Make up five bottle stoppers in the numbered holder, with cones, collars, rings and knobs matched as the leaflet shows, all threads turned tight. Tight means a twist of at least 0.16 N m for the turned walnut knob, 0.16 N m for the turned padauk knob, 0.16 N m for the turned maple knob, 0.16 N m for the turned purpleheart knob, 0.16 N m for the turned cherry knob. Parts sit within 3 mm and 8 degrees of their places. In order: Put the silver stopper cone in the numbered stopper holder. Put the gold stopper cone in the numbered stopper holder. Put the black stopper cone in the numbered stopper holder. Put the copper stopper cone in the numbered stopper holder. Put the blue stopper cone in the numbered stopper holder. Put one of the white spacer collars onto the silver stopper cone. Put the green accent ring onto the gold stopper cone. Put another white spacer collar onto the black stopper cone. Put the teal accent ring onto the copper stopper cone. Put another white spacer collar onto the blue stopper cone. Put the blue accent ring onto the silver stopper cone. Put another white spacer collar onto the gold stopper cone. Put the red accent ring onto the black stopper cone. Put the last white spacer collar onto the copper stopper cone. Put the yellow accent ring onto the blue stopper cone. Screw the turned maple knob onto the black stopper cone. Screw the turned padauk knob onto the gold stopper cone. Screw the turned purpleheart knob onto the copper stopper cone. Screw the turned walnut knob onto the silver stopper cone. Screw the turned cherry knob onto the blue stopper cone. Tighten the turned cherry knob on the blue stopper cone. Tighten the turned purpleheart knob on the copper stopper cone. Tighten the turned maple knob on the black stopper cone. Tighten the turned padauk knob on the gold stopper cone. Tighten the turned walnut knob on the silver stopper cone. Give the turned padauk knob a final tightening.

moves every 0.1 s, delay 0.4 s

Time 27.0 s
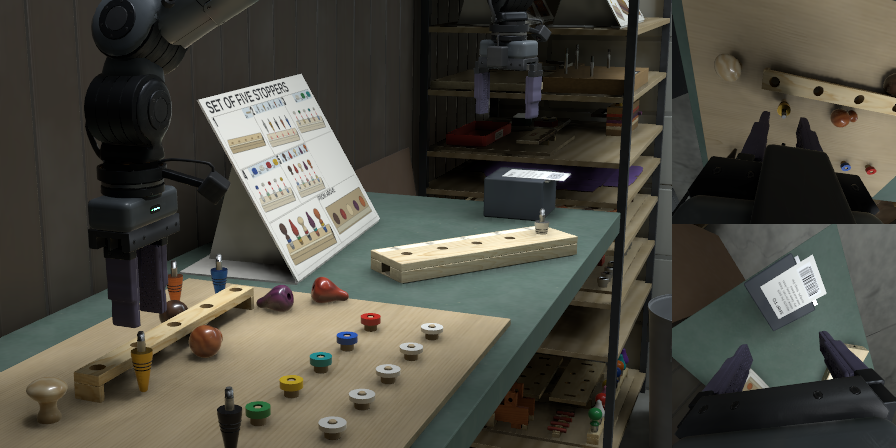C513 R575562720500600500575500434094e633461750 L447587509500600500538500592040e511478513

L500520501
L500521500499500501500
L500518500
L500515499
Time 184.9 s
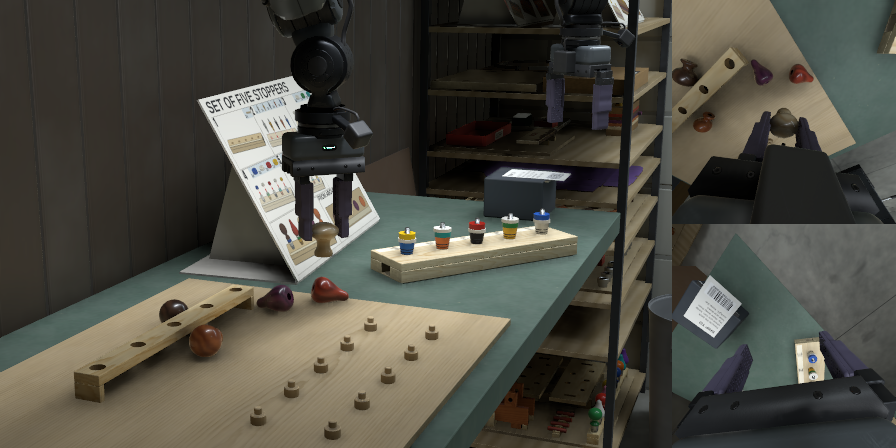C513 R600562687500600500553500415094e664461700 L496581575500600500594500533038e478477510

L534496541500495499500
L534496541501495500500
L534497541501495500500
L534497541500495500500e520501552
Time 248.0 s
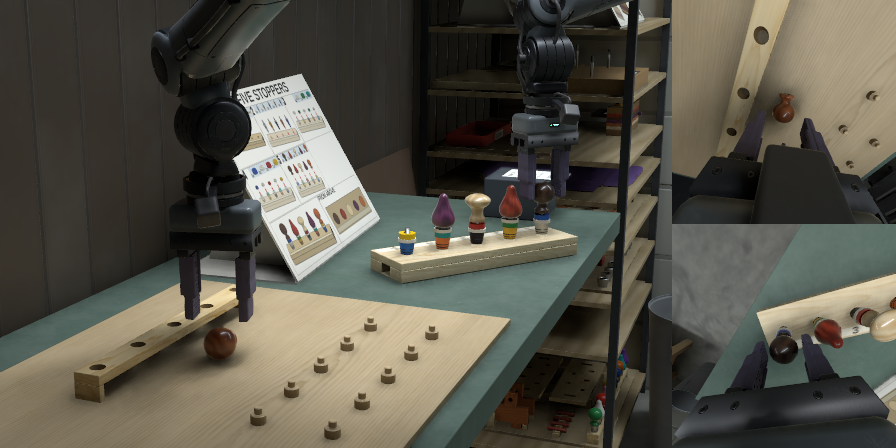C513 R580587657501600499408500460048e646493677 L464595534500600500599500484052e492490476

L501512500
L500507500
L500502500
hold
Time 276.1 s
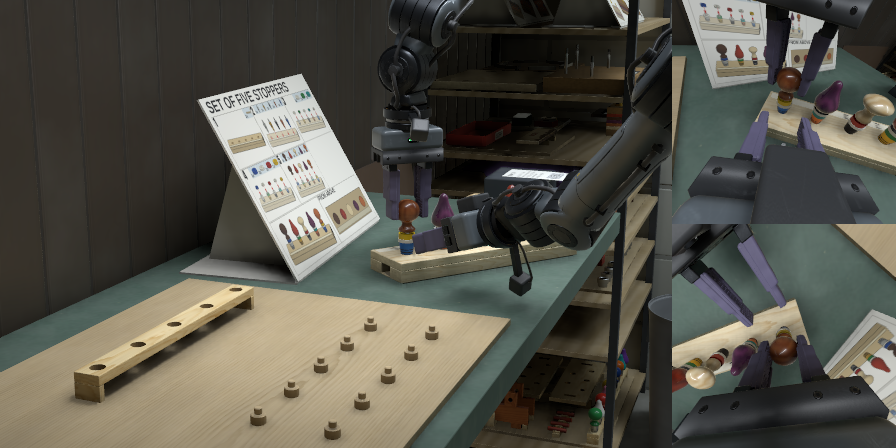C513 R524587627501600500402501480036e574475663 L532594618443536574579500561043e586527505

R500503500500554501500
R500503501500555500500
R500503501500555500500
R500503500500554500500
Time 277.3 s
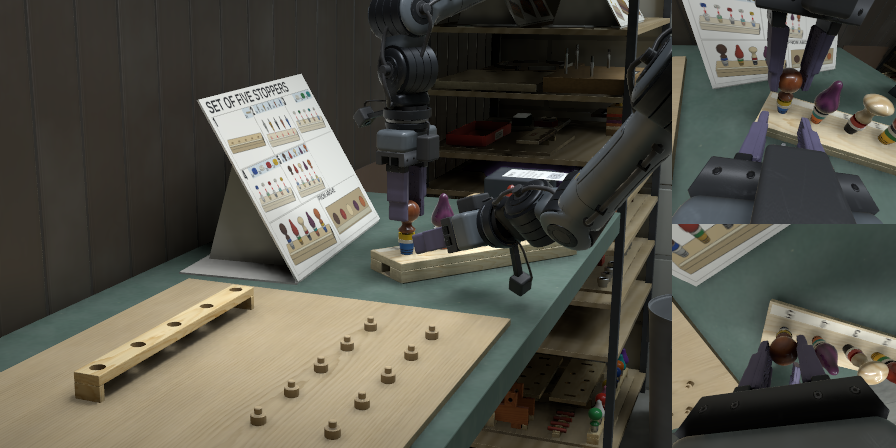C513 R524587627500600500566500576036e578493668 L532594618443536574579500561043e586527505

R500503500500555500500
R500503500500555500500
R500503500500555500500
R500503500500555500500
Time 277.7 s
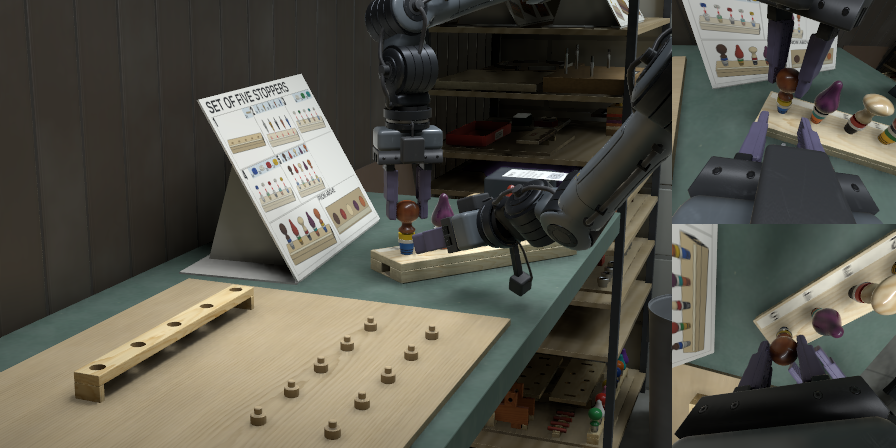C513 R524588627500600500600500503036e580498668 L532594618443536574579500561043e586527505

R500503500500555500510
R500503500500554500500
R500503500500551500500
R500503500499532500500
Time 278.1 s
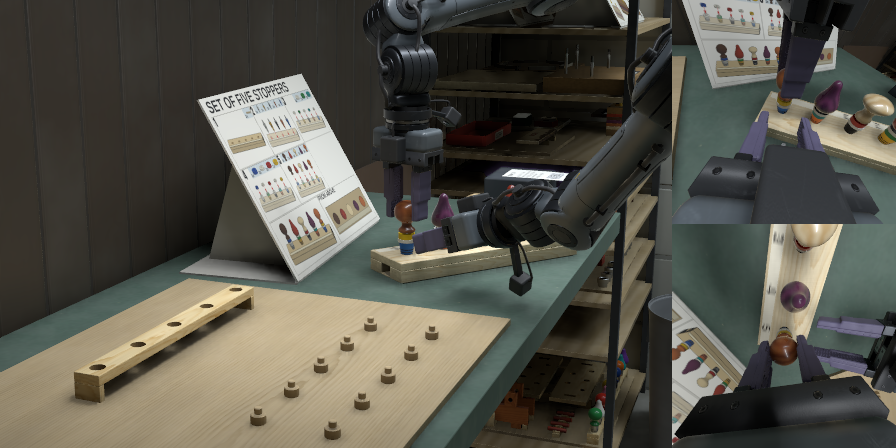C513 R524588627500600500569500428036e582502667 L532594618443536574579500561043e586527505

R500503500499507500500
R500501500500479500500
R500499500500457501500
R500499500499448500500
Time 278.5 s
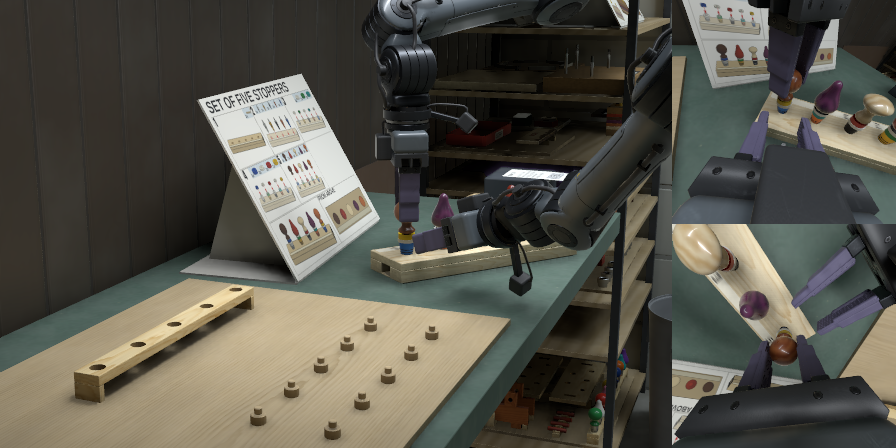C513 R524588627501600500501500400038e583505666 L532594618443536574579500561043e586527505

R500500501500446500500
R499499500500446500500e496488503
R500500500500446500500
R500499500500446500500
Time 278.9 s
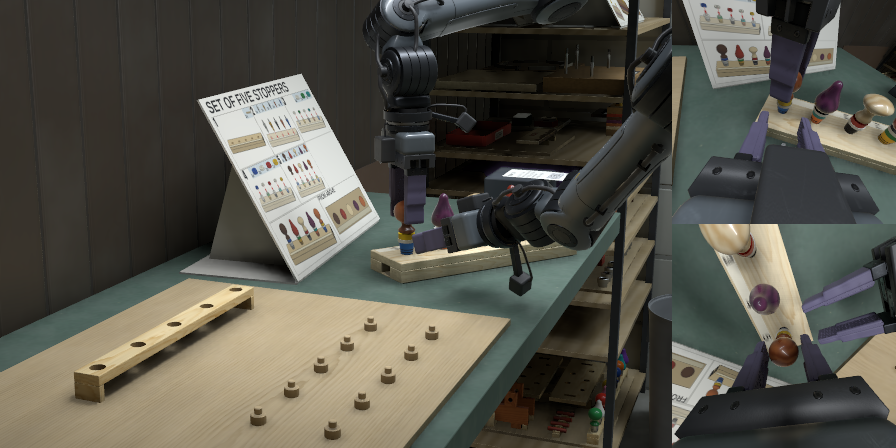C513 R524588627500600500540500408046e583504667 L532594617443536574579500561043e586527505

R500500500499446500500
R500500500499446500500
R500500501500446500500
R500500500500447501500
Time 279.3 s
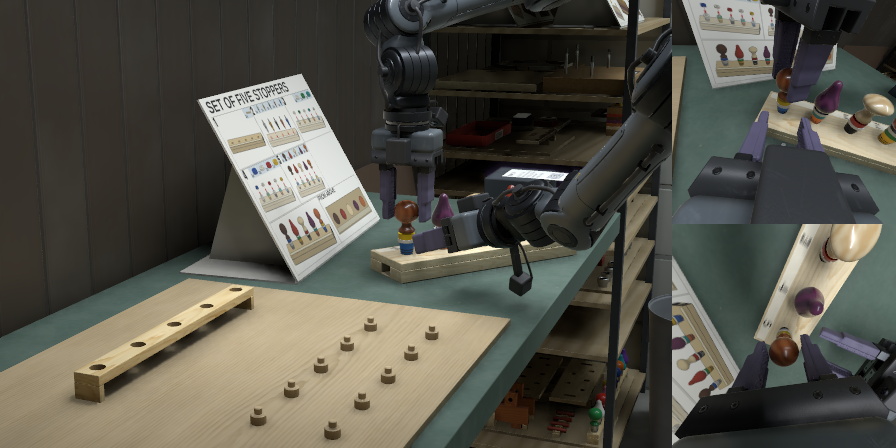C513 R524588627500600500595500468046e581500667 L532594618443536574579500561043e586527505

R500499500500446501500
R500500500500446500500
R500500500500447500500
R500499500499447500500
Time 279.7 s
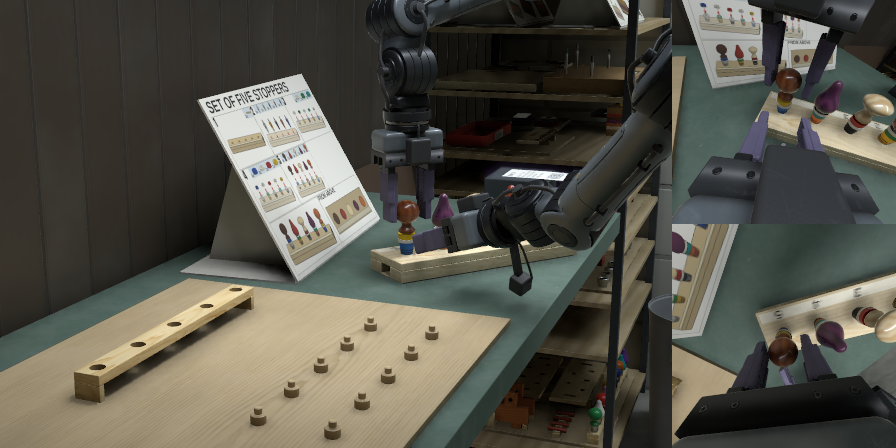C513 R524588627500600500587500549046e580496668 L532594618443536574579500561043e586527505

R500499500499446500500
R500500500500446500500
R500500500500446500500
R500500500500446500500
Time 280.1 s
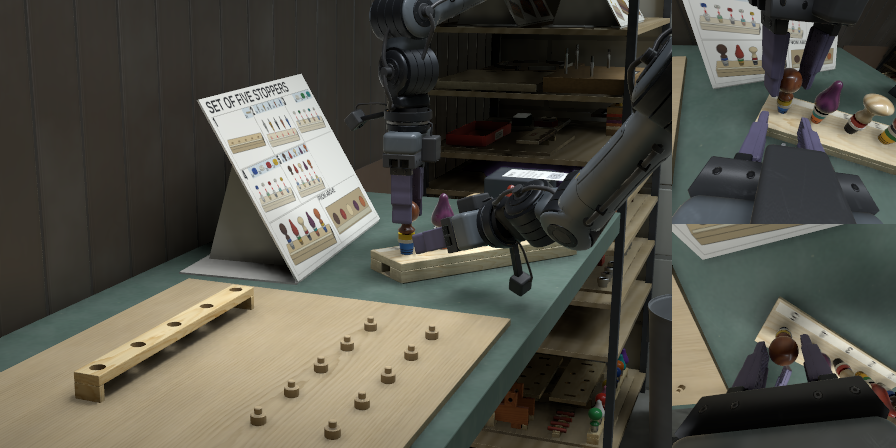C513 R524588627500600500523500597046e578492668 L532594617443536574579500561043e586527505

R500499500499446501500e495484498
R500499499499447500500
R500500500500447500500
R500500500500446500500
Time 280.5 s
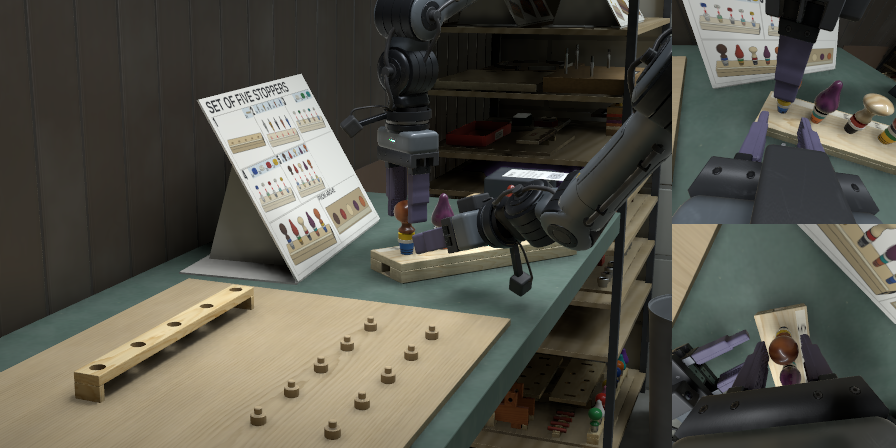C513 R524588627501600500444500583046e577487667 L532594618443536574579500561043e586527505

R500499500499446500500
R499499500499447500500
R500500500500447500460
R500500499500446501460
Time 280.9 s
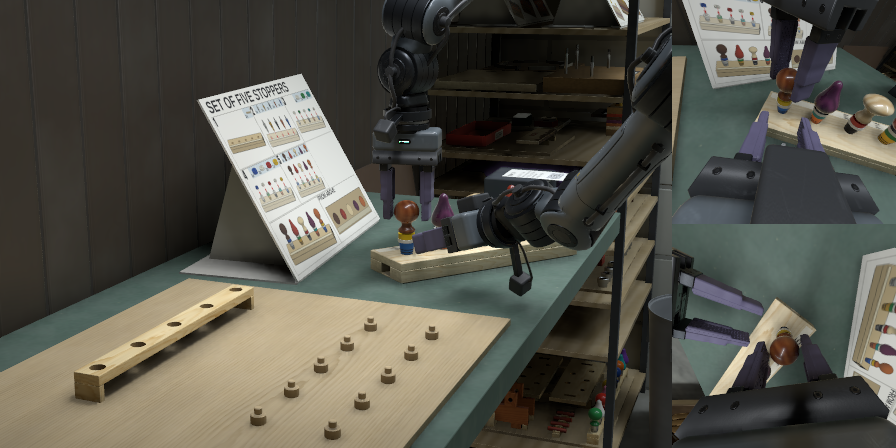C513 R524588627500600500401500515046e575481665 L532594618443536574579500561043e586527505

R500500500500450500460
R500499501500469500500
hold
R500500501500499500463
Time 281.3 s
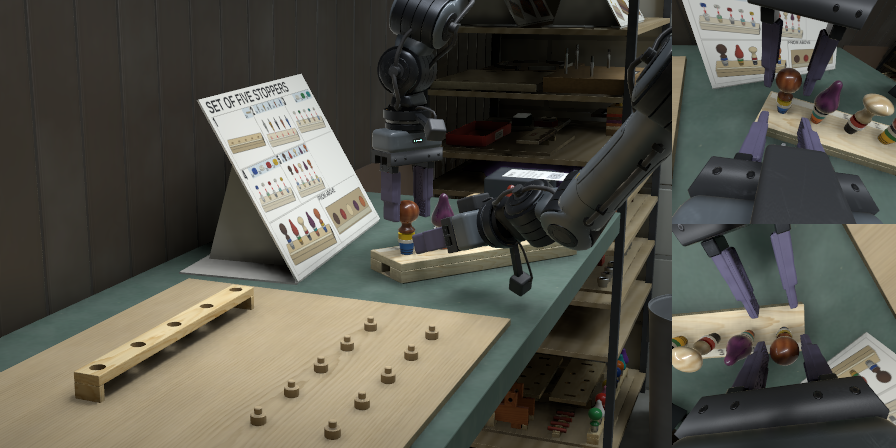C513 R524588627500600500423500437046e574474662 L532594618443536574579500561043e586527505

hold
hold
hold
hold
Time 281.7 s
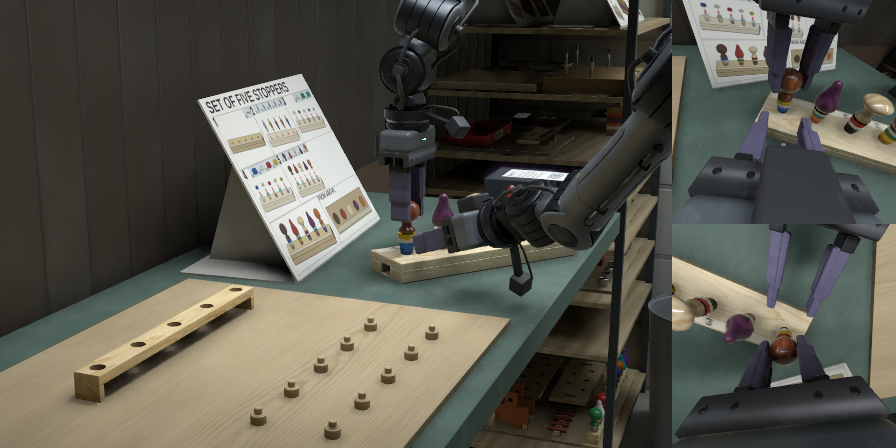C513 R524588627500600500452500412036e574470660 L532594617443536574579500561043e586527505

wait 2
R500501500500523500500
R500502500500546500500
R500503500500554500500
R500503500500555500500
R500503500500554500500
R500502500500554500500
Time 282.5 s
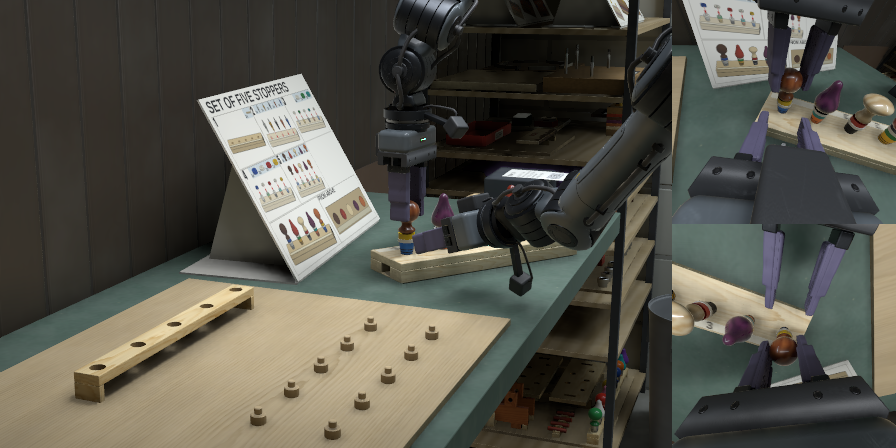C513 R524588627500600500440500420036e574471661 L532594617443536574579500561043e586527505

R500502500500554500500
R500502500500555500500
R500502500500555500500
R500502500500554500500
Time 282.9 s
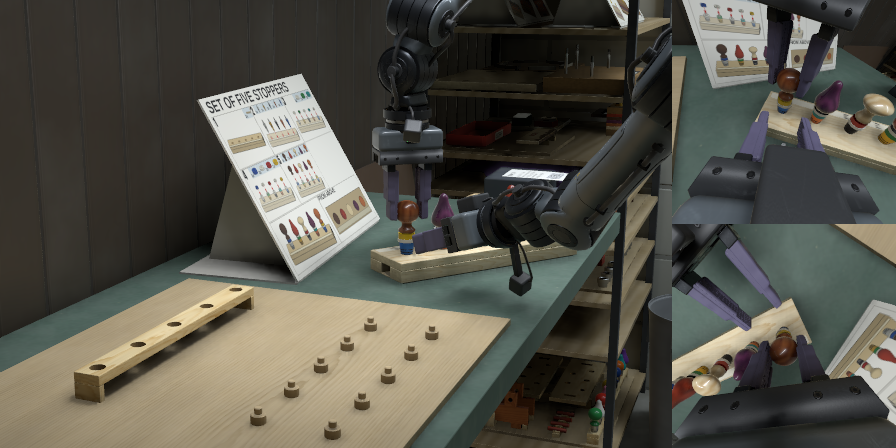C513 R524588627500600500401500490036e575478664 L532594618443536574579500561043e586527505

R500502500500554500500
R500502500500555500500
R500502500500555500500
R500502500501554500500
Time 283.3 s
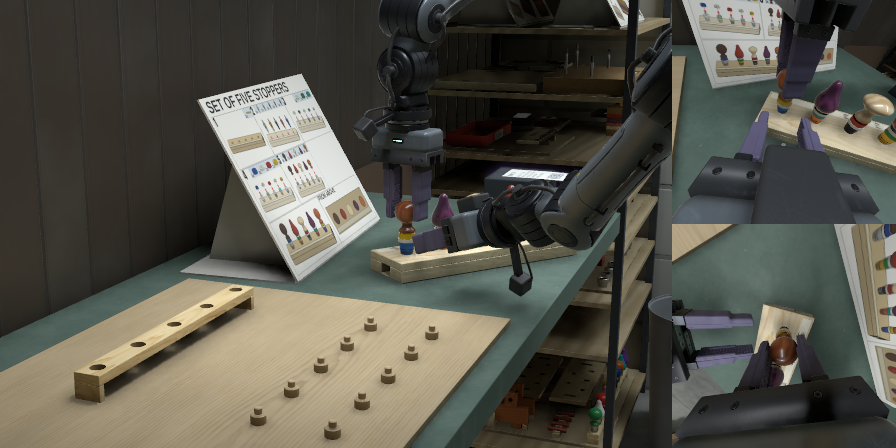C513 R524588627501600500426501567036e576484666 L532594618443536574579500561043e586527505

R500502500501554500500
R500502500500554500500
R500502501500555500500
R500502500500555500500
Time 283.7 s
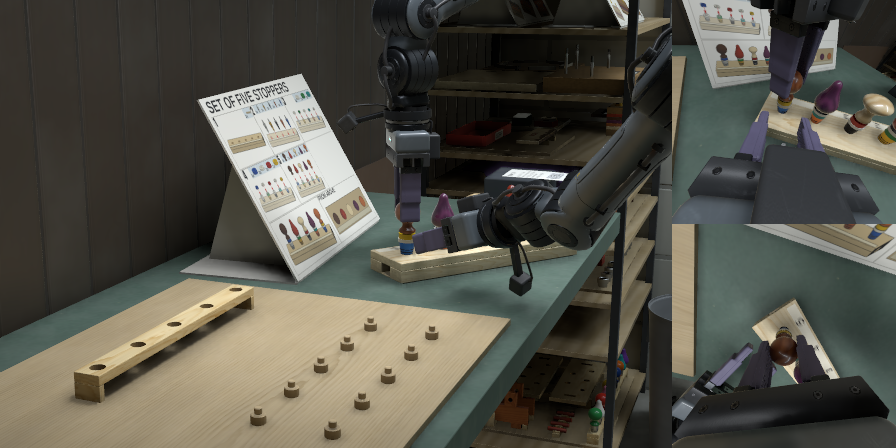C513 R524588627500600499499501600036e578490668 L532594618443536574579500561043e586527505

R500502500500554500500
R500502500500554500500
R500502500500555500500
R500502500500555500500
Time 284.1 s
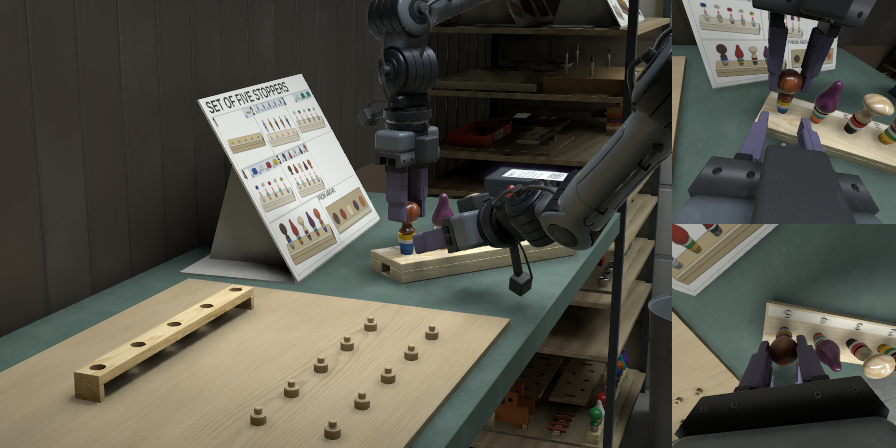C513 R524588627500600500573500568036e579495668 L532594618443536574579500561043e586527505

R500502500500554500500
R500502500500554500500
R500502500500555500500
R500502500500555500510
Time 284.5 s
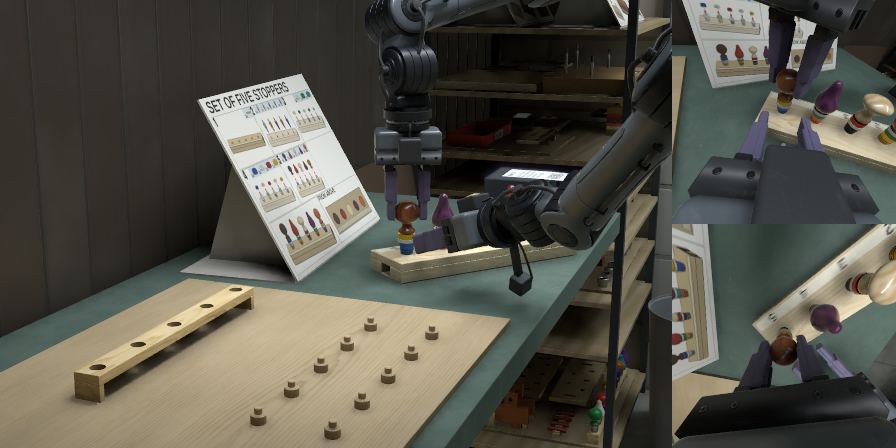C513 R524588627500600500600500492036e581499668 L532594618443536574579500561043e586527505

R500502500500554500500e502506499
R500502500500551500500
R500502500500532500500
R500502500499508500500
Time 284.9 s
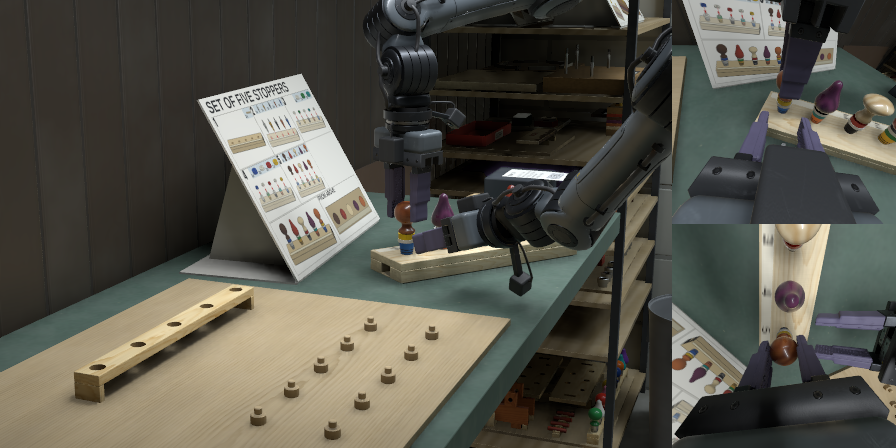C513 R524588627500600500561500421036e582503667 L532594617443536574579500561043e586527505

R499500499499480500500
R500500500500460500500
R500499499500452501500
R500499500500451501500
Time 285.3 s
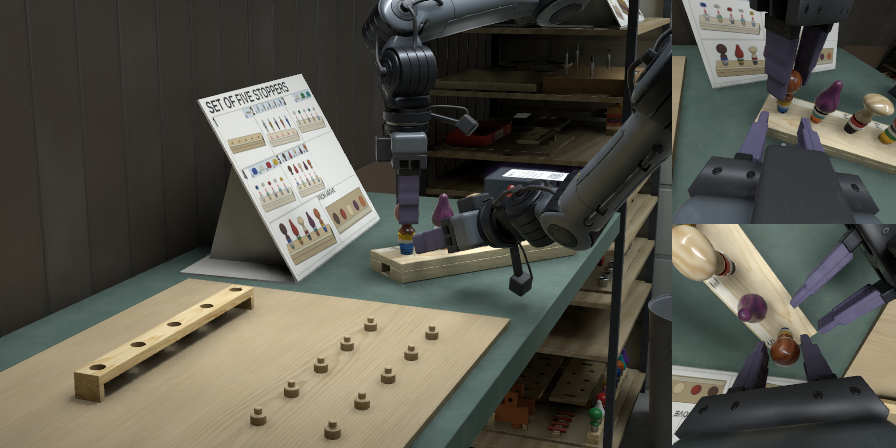C513 R524588627501600500498500400046e583505666 L532594618443536574579500561043e586527505

R500500500500451500500
R500500500500451500500
R499499500499451500500
R500500501500451500500
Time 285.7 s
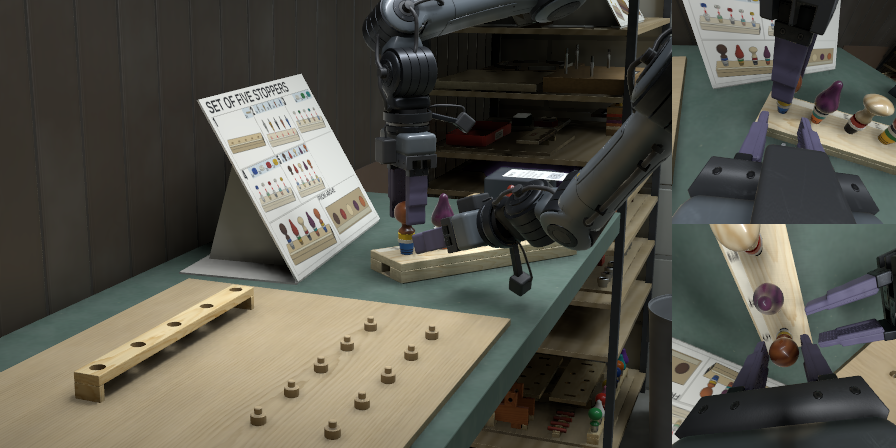C513 R524588627500600500546500411046e582504667 L532594617443536574579500561043e586527505

R500500500500452500500
R500500499500451500500
R500499500500451500500
R500499500500451500500
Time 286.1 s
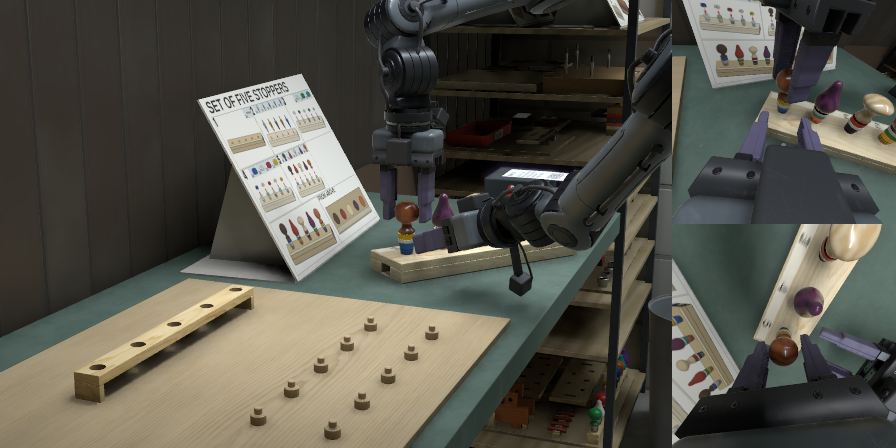C513 R524588627500600500594500467046e581501668 L532594618443536574579500561043e586527505

R500500500499451500500e496488502
R500500500499451500500
R500500501500451500500
R500500500500451500500
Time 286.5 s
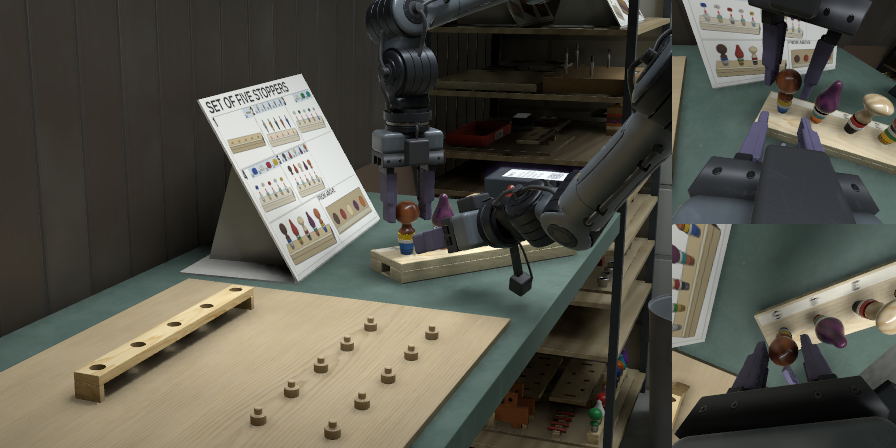C513 R524588627500600500592500540046e580497668 L532594618443536574579500561043e586527505

R500499499499451501500
R500499499499451500500
R500500501500451500500
R500500500500451501460
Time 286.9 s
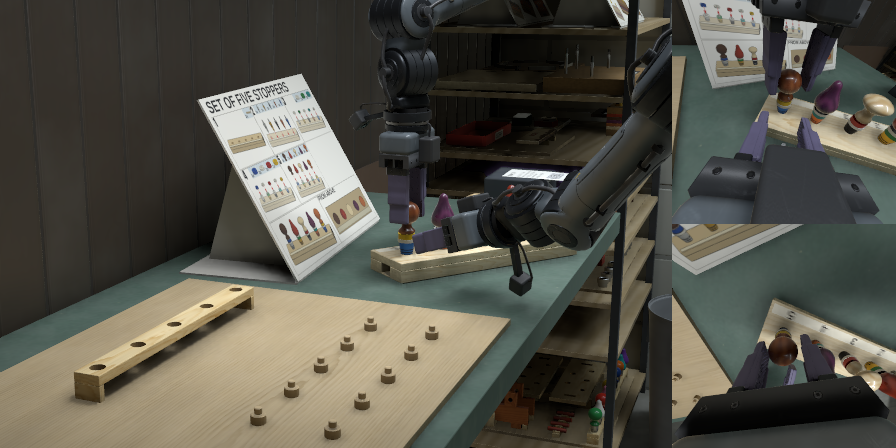C513 R524588627501600500539500592046e578492668 L532594618443536574579500561043e586527505

R500499500500451500460
R500499500500455500460
R500500499499472500500
R500500500500491500463
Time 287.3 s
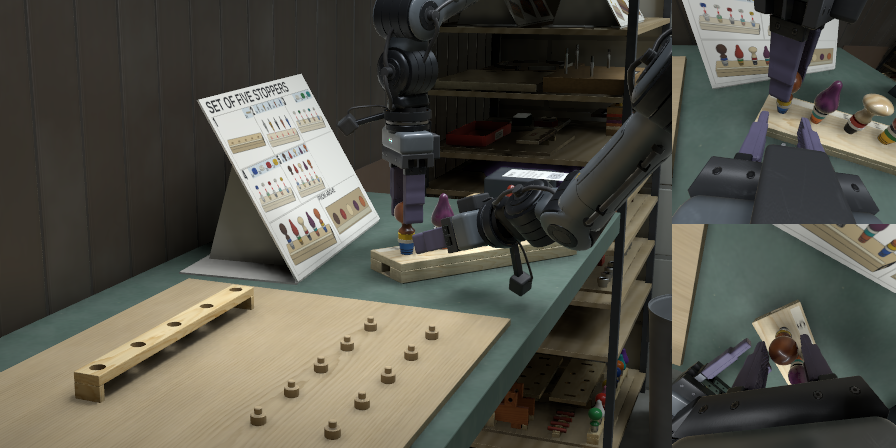C513 R524588627501600500465500594046e577488667 L532594618443536574579500561043e586527505

hold
hold
hold
hold
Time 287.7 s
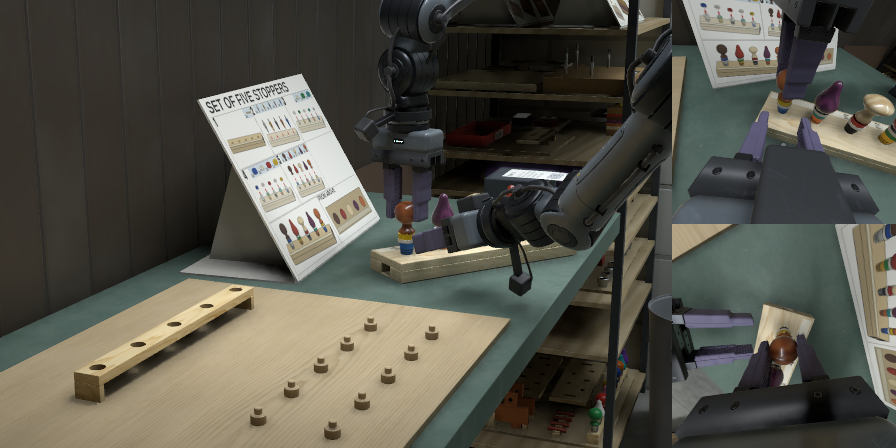C513 R524588627500600500417500555036e576484667 L532594618443536574579500561043e586527505

R500502500500523500500
R500503500500546500500
R500503500500553500500
R500503500500553500500
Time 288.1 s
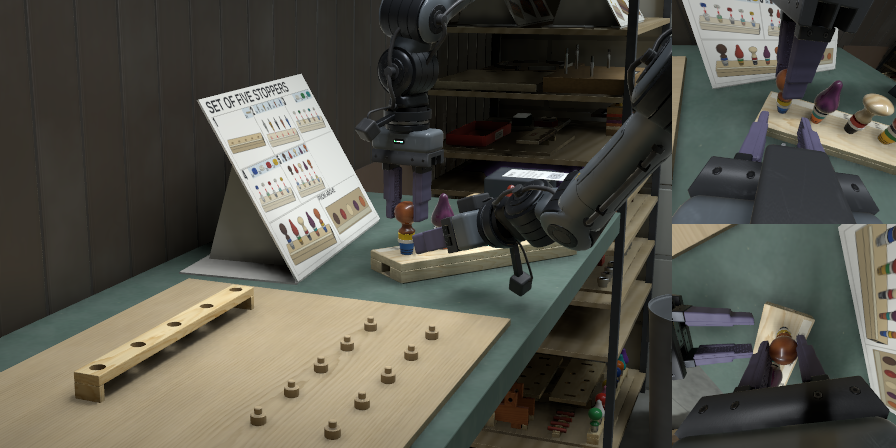C513 R524588627500600500417500555036e576484666 L532594618443536574579500561043e586527505

R500503500500553500500
R500503500500554500500
R500503500500554500500
R500503500500554500500
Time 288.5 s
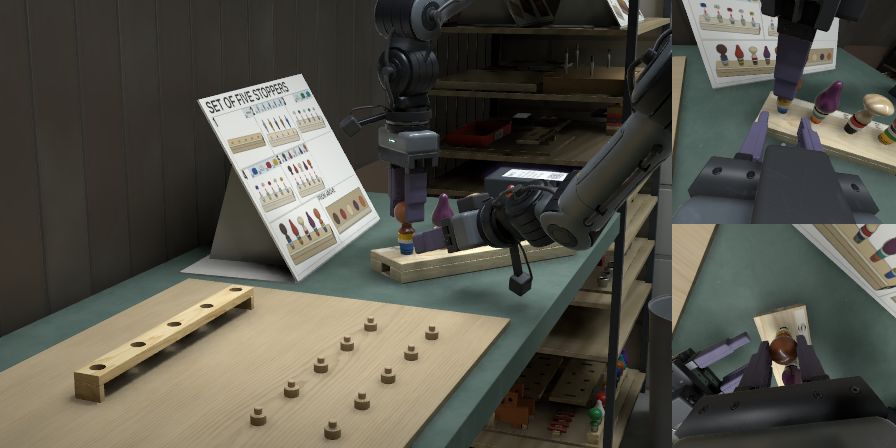C513 R524588627500600500466500594036e577487667 L532594618443536574579500561043e586527505

R500503500500553500500
R501503500500553500500
R501503500500554500500
R500503500500554500500
